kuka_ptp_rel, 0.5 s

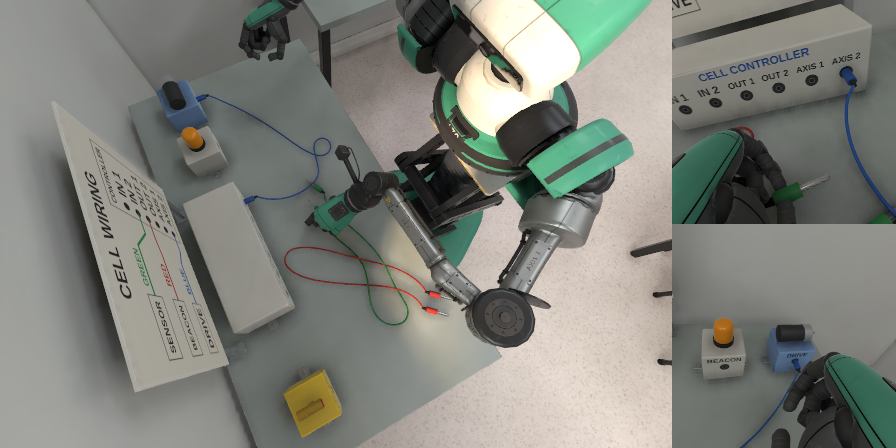R joints 144 104 -104 133 -106 81 -109, 446 -365 209, 22 30 -93, 82 -57 1, 8, tips 17 31 107, 18 63 108, 6 43 74, -10 40 66, -21 39 60. L joints 95 35 -96 123 36 -76 116, 484 -26 25, 9 -37 -92, -98 -21 0, 2, tips 18 -34 106, 18 -58 108, 6 -43 69, -10 -40 61, -21 -39 55. Torso joints 165. Base. Camera 583 254 814, -15 -28 -95, -88 47 0

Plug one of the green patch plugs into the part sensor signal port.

R: PTP_REL {A1 -0.07, A2 0.03, A3 -0.09, A4 0.02, A5 -0.08, A6 -0.08, A7 0.01}
R: GRIP(7.9)
L: PTP_REL {A1 1.74, A2 13.67, A3 2.62, A4 6.92, A5 3.05, A6 -10.83, A7 9.91}
L: GRIP(0.0)
L: SET_thumb({thumb_x 0.7, thumb_y -4.0, thumb_z -1.0})
L: SET_index({index_x 0.9, index_y 2.7, index_z -1.5})
L: SET_middle({middle_x 0.1, middle_y -0.1, middle_z -4.4})
L: SET_ring({ring_x 0.3, ring_y -0.7, ring_z -2.7})
L: SET_little({little_x -1.1, little_y -1.2, little_z -2.9})
